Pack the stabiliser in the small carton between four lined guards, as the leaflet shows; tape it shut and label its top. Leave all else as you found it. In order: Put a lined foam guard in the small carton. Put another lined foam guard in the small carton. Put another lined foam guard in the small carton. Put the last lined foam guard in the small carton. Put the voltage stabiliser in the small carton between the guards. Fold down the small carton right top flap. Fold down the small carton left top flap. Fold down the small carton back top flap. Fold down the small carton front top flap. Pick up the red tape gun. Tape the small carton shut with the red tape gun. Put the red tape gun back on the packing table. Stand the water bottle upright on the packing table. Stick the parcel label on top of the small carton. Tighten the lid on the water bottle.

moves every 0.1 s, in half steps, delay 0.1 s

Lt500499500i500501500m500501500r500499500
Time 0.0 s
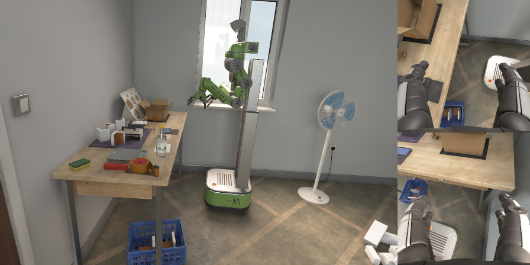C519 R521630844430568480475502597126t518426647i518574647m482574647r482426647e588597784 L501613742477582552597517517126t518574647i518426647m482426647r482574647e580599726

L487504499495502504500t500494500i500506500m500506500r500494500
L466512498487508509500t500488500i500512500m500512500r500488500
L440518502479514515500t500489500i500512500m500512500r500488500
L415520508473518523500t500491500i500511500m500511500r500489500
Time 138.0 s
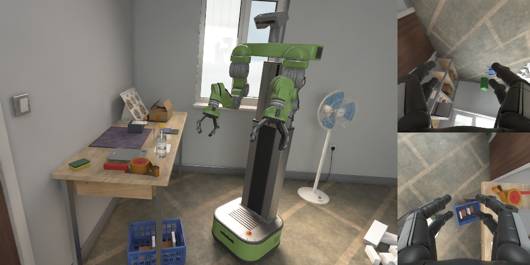C519 R513609547478587455403475500044t519470647i518530647m482530647r482470646e558583637 L574589467477587455597519487104t518560647i518440647m482440647r482560646e614583546

B551523500
B554525500
B557526500
B559527500
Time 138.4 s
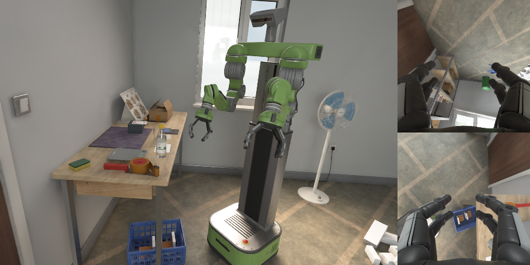C519 R503609526478587456403475500044t519470647i518530647m482530647r482470646e547583614 L563589446477587455597519487104t518560647i518440647m482440647r482560646e603583524

B561528500
B562529500
B563529500
B564530500
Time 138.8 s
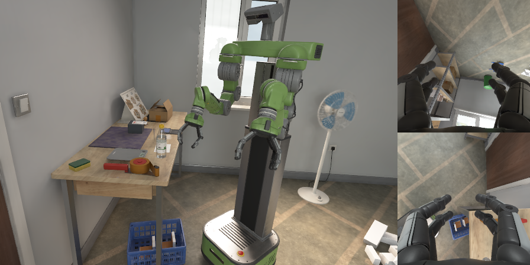C519 R492609503478587456403475500044t519470647i518530647m482530647r482470646e538583595 L552589423477587455597519487104t518560647i518440647m482440647r482560646e594583505

B564529500
B563529500
B561528500
B559528500
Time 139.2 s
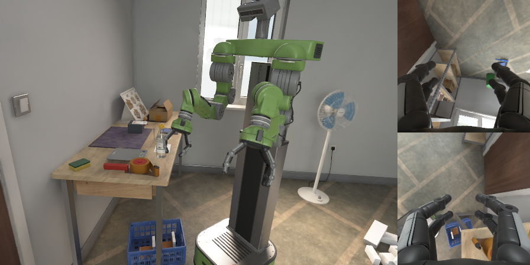C519 R479609476478587456403475500044t519470647i518530647m482530647r482470646e525583569 L539589396477587456597519487104t518560647i518440647m482440647r482560646e581583478

B557527500
B555525500
B552524500
B548522500
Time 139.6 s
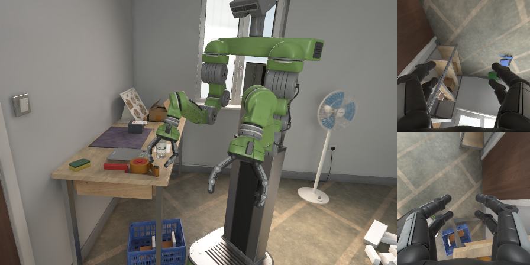C519 R467609452478587456403475500044t519470647i518530647m482530647r482470646e514583545 L528589372477587456597519487104t518560647i518440647m482440647r482560646e569583454

B544520500
B540518500
B535516500
B530514500
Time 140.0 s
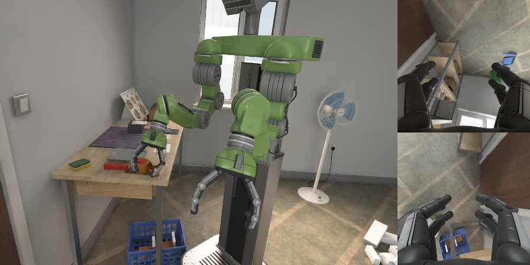C519 R457609432478587456403475500044t519470647i518530647m482530647r482470646e503583523 L517589352477587456597519487104t518560647i518440647m482440647r482560646e558583432

B525512500
B519509500
B514506500
B508504500
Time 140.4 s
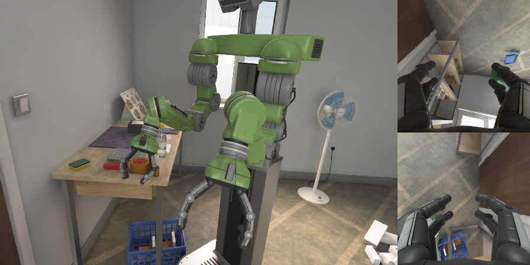C519 R453609423478587456403475500044t519470647i518530647m482530647r482470646e499583515 L513589343477587456597519487104t518560647i518440647m482440647r482560646e555583425

hold
hold
R487502520503492499500e492506497 L503508507e499498497
R468508536507482500500e492504497 L502520504e503514507
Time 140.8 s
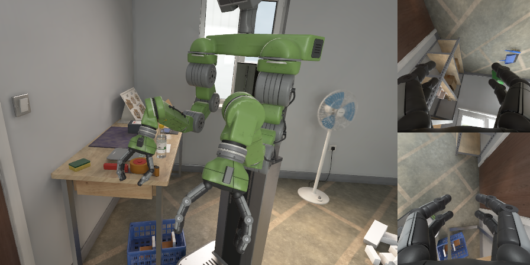C519 R452609421478587456403475500044t519470647i518530647m482530647r482470646e498583513 L512589341477587456597519487104t518560647i518440647m482440647r482560646e554583423

R447514558513472499500 L502534504
R436520578517466499500 L502542504
R434524598518462497500 L504548505
R438522610517458496500 L506550509
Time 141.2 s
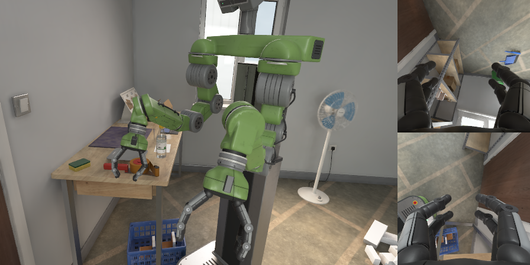C519 R442612432486590460405477481044t519470647i518530647m482530647r482470646e495583515 L513596341477587456597518487104t518560647i518440647m482440647r482560646e555586425

R448522621515456495500 L508546510
R456522626515456495500 L507538507
R463522630515458495500 L504530505500498500500
R467524631515458495500 L502522504
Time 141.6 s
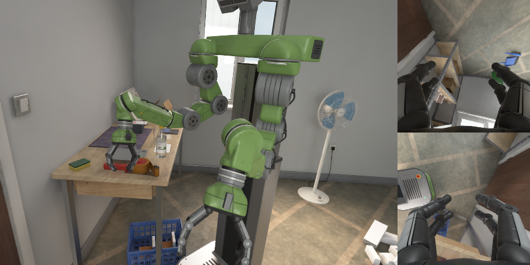C519 R431617457500595467415483450044t519470647i518530647m482530647r482470646e492581518 L514605343477587456597519487104t518560647i518440647m482440647r482560646e557591429

R468526629513456494500
R463524626510456495500 L502502501
R457524624509456496500
R454524622508456498500
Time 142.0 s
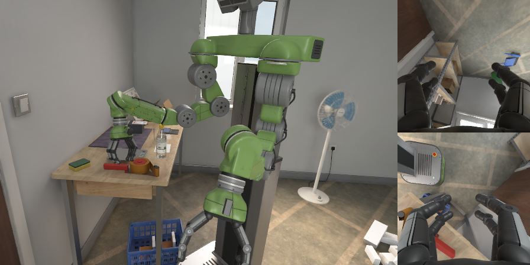C519 R424622484513596477435490425044t519470647i518530647m482530647r482470646e487579522 L514608343478587455597519487104t518560647i518440647m482440647r482560646e558593430

R450524620507454497500
R449524622508452495500
R448524621506454490500e423482520
R450524617503458483500e411468524
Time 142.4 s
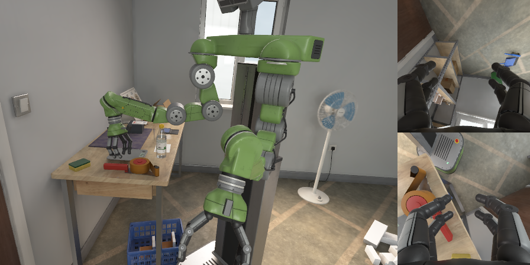C519 R414627509522596486463495407044t519470647i518530647m482530647r482470646e476578525 L514608343478587455597519487104t518560647i518440647m482440647r482560646e558593430

R452522609503462481500e406460526 Le498504499
R458520596503466481500e410468526
R467514574503472483500
R478506550504480490500
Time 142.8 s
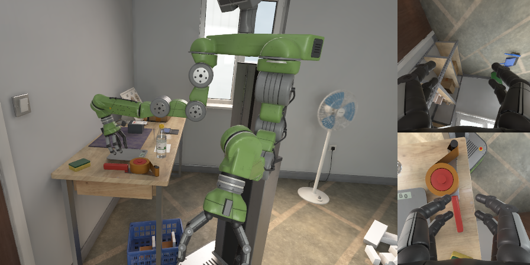C519 R404633532539592494490498400044t519470647i518530647m482530647r482470646e457571531 L514609343478587455597518487104t518560647i518440647m482440647r482560646e558593430

R491502525502488497500
R500498507 L504500500
R503496499503500502500
hold
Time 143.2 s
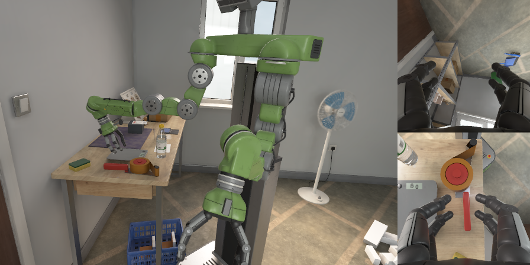C519 R401634540544590499500499400044t519470647i518530647m482530647r482470646e450570533 L514608343478587455597518487104t518560647i518440647m482440647r482560646e558593430

hold
hold
hold
R503500499 L504500498
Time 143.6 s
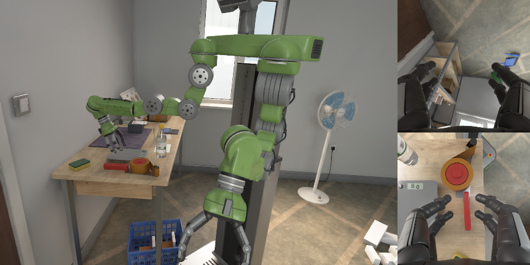C519 R401634539544590500500500400044t519470647i518530647m482530647r482470646e450570533 L514608343478587455597518487104t518560647i518440647m482440647r482560646e558593430

R502500497 L505500496
hold
hold
hold
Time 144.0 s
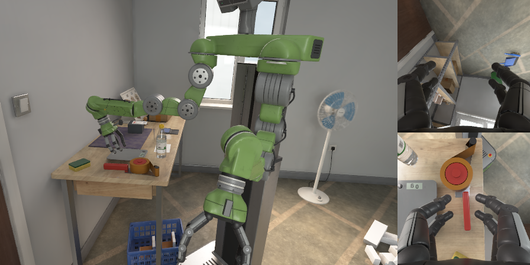C519 R401634539544590500500500400044t519470647i518530647m482530647r482470646e450570532 L514609342478587455597518487104t518560647i518440647m482440647r482560646e558593430

R508518498500498500500 Le503490507
R514538497
R522560495500496500500e513532494
R523572493500494500500
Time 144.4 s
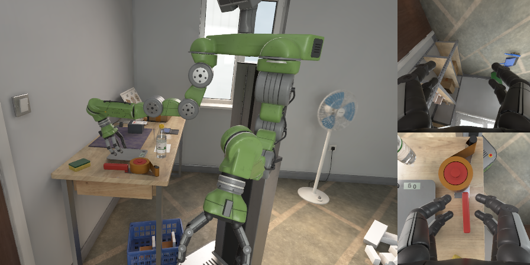C519 R402639538544590500501500400044t519470647i518530647m482530647r482470646e452575532 L514609342478587455597518487104t518560647i518440647m482440647r482560646e558592431

R518572495
R511564498
R506552499
R503542499
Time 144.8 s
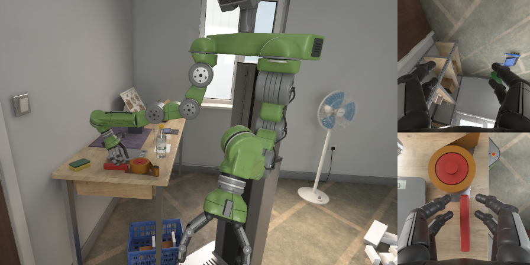C519 R405654537545589501503500400044t519470647i518530647m482530647r482470646e453582531 L514609342478587455597518487104t518560647i518440647m482440647r482560646e558592431

R502534501
R502528501
R503516499
R503504499
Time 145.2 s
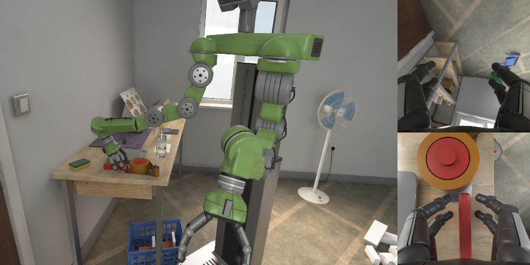C519 R405661538545589501503500400044t519470647i518530647m482530647r482470646e452585532 L514609342478587455597518487104t518560647i518440647m482440647r482560646e558592431

R503498499499498502500
hold
hold
R502498501
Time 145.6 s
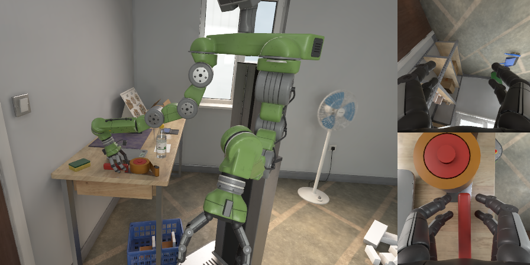C519 R405662537544590501504499400044t519470647i518530647m482530647r482470646e452585531 L514609342478587455597518487104t518560647i518440647m482440647r482560646e558592431

hold
Rt500505500i500495500m500495500r500505500
hold
Rt500505500i500495500m500495500
Rt500505500i500495500m500495500r500505500
Rt500505500i500495500m500495500r500504500
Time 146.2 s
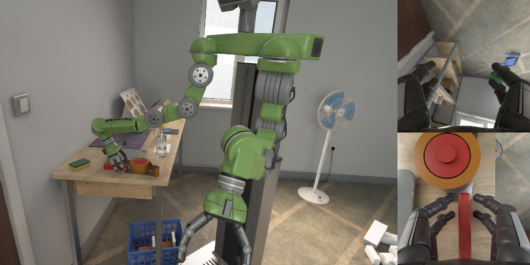C519 R405662537544590501504499400034t519475647i518525647m482525647r482475646e452585531 L514609342478587455597518487104t518560647i518440647m482440647r482560646e558592431

Rt500505500i500495500m500495500r500504500
Rt500505500i500495500m500495500r500504500
Rt500505500i500495500m500495500r500504500
Rt500505500i500495500m500495500r500504500
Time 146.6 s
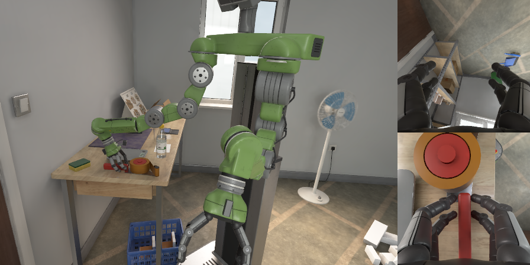C519 R405662537544590501504499400023t519481647i518520647m482520647r482479646e452585531 L514609342478587455597518487104t518560647i518440647m482440647r482560646e558592431

Rt500505500i500501500m500494500r500504500
Rt500500499m500500499r500504500
Rt500505497i500492497m500493497r500505498
Rt500515494i500478492m500479491r500518493
Rt500523489i500467484m500467483r500529485
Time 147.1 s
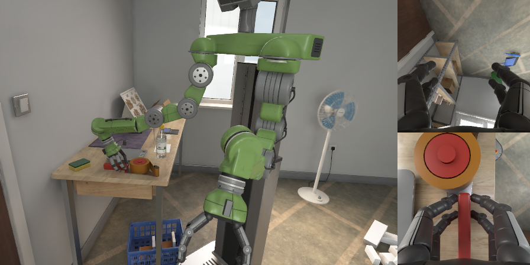C519 R405661538544590501504499400020t519484646i518519647m482518647r482483647e452585532 L514609342478587455597518487104t518560647i518440647m482440647r482560646e558592431

R503486499t500525488i500465481m500464480r500533482 L491498506503498502500
R502464501 L473494521508494505500
R502442501t500525487m500466481 L449490536515488510500
R502428501 L426486553524482515500
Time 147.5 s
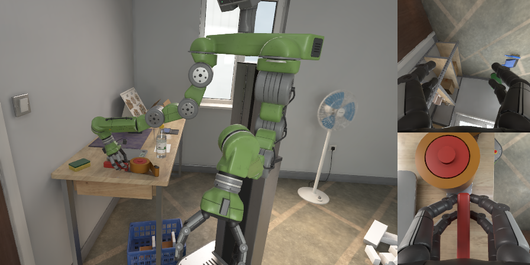C519 R405657538543590501504499400016t519485646i518516646m482515646r482484646e454583531 L510608345477588458597521491104t518560647i518440647m482440647r482560646e556590431

R501412498i500467482m500467482 L410484564529480518500
R499394497 L401482570533478519500
R487386483493498503500 L395480573536476518500e456466484
R468392456483492513500 L394480575539474517500
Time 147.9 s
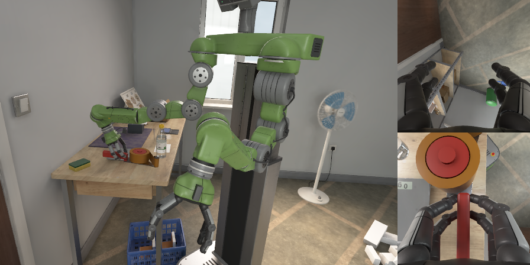C519 R405641537542591501504499400016t518485646i518516646m482515646r482484646e455575531 L493605357473592471595531509104t518560647i518440647m482440647r482560646e552584430

R452406434473486521500 L395482573540474516500
R441420420467484526500 L395484573538474515500
R436426414465484530500 L392480574538474515500
R435430412465482532500e483496489 L393478576539474513500
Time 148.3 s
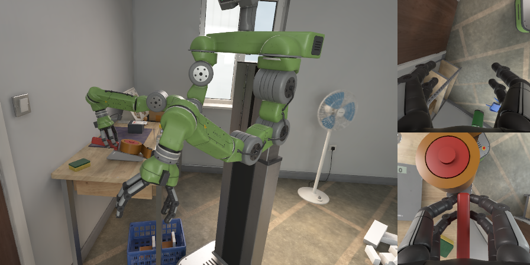C519 R393621522526595486516481403016t518485646i518516646m482515646r482484646e454563529 L467601375466594492585534539104t518560647i518440647m482439647r482560646e539574427

R437432413466482535500 L394478575540474511500
R437432413468482536500 L394480575541474510500
R435428412468482539500 L395480573540474508500
R435432412470484540500 L396480574541476507500
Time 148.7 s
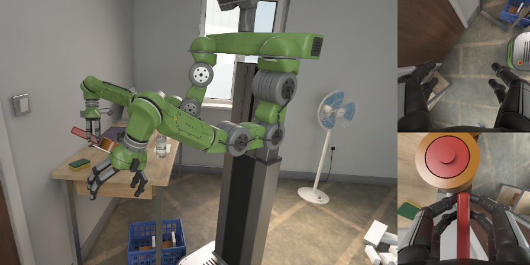C519 R378607503505594465536466413016t519485646i518516646m482515646r482484646e451565527 L444598392461591512574524563104t518560647i518440647m482440647r482560646e528566425

R440434415473484540500 L399480571539476506500
R445438423475486536500 L407482564535478505500
R455448436481490530500 L425484555528482504500
R468460454486494522500 L446486541521488504500
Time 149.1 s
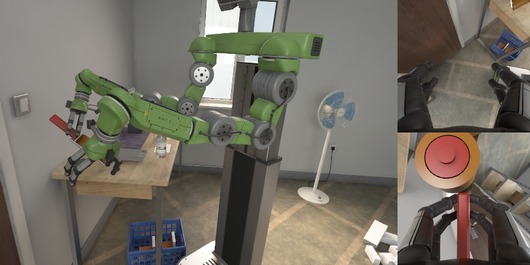C519 R366596488488585449553462424016t519485646i518516646m482515646r482484646e448566524 L425595405456586526563508577104t518560647i518440647m482439647r482560646e518560424

R484472473490496515500 L468490525514492504500
R496484488
hold
R504494500
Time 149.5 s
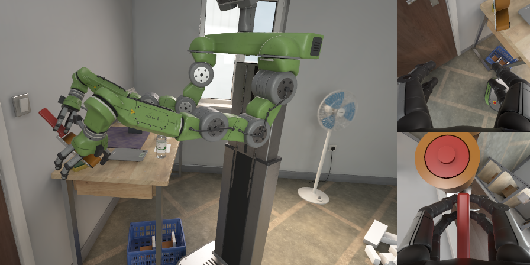C519 R361591481480579443560464429016t519485646i518516646m482515646r482484646e447567523 L416593411454582533558500582104t518560647i518440647m482439647r482560646e514558424

hold
L503500499
hold
R504494500
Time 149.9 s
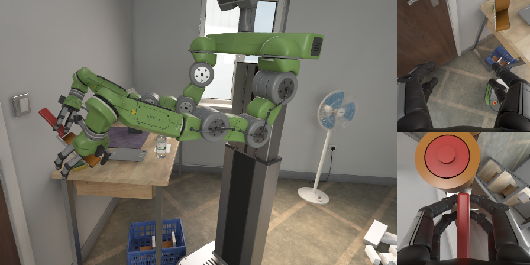C519 R361591481480579443560464429016t519485646i518516646m482515646r482484646e447567523 L416593411453582533558500582104t518560647i518440647m482439647r482560646e514558424

hold
R507494500501500498500
Rt500526487m500467483r500533482
hold
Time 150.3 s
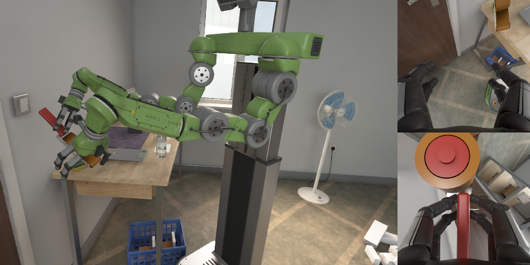C519 R361591481480580443560463429016t519485646i518516646m482515646r482484646e447566523 L416593411453582533558500582104t518560647i518440647m482439647r482560646e514558424

hold
B497499500
B490496500
R505494503 B481492500
B472489500
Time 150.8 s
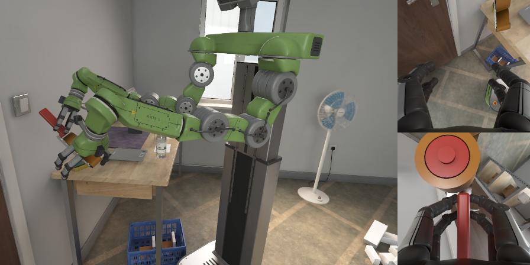C519 R361591481480580443560464429015t519485646i518516646m482516646r482484646e448566524 L416594412453582533558500582104t518560647i518440647m482439647r482560646e515558426

B465486500
B458483500
B452480500
B447478499
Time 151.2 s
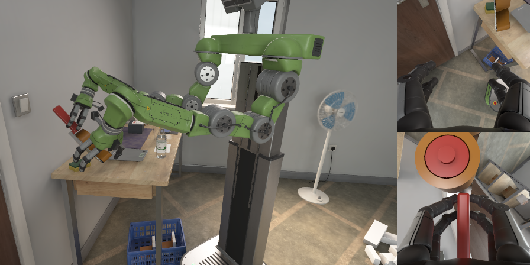C519 R369591495480580443560463429015t519485646i518516646m482516646r482484646e455567538 L424593426453582533558500582104t518560647i518440647m482439647r482560646e522558439

B442477499
B438475500
B435474500
B434473500
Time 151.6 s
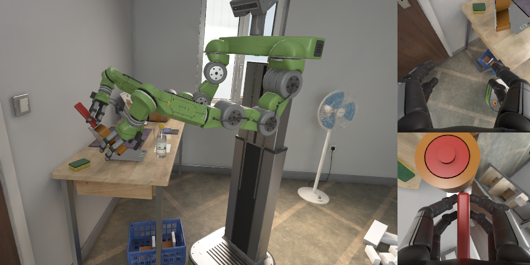C519 R383591521480580443560463429015t519485646i518516646m482516646r482484646e471566567 L438593452453582533558500582104t518560647i518440647m482439647r482560646e538558468

B432472500
B432472500
B433473499
B436474499
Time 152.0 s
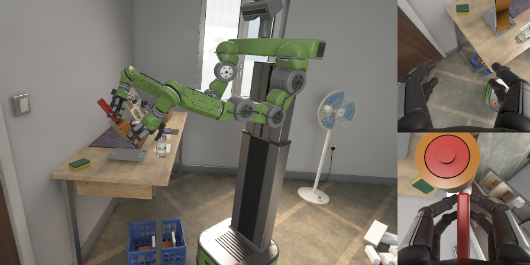C519 R398591549480579443560463429015t519485646i518516646m482516646r482484646e486566594 L453593479453582533558500582104t518560647i518440647m482439647r482560646e553558495

B439475500
B443477500
B447479500
B453481500
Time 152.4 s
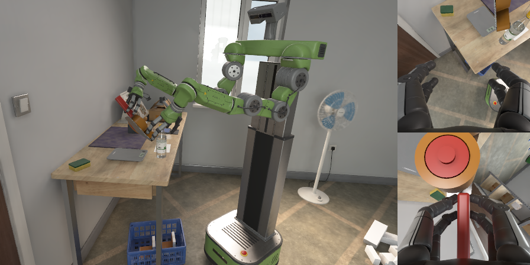C519 R411591573480579443560463428015t519485646i518516646m482516646r482484646e498566617 L466593503453582533558500582104t518560647i518440647m482440647r482560646e565558518

B459483500
Ri500466481m500468484r500533481 B467486500
B474489500
B482493500
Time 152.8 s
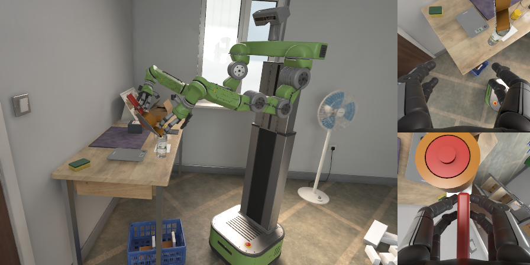C519 R419591587480579443559463429015t519485646i518516646m482516646r482484646e504566629 L474593518453582533558501582104t518560647i518440647m482440647r482560646e571558530

B489496500
B497498498
B501495494
B504489487
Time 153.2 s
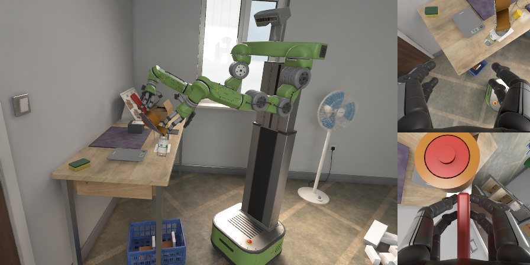C519 R421591593480579443559463428015t519485646i518516646m482516646r482484646e507566635 L476593523453582533558500581104t518560647i518440647m482439647r482560646e573558535

B505481478
B506475470
B507469463
B509463456
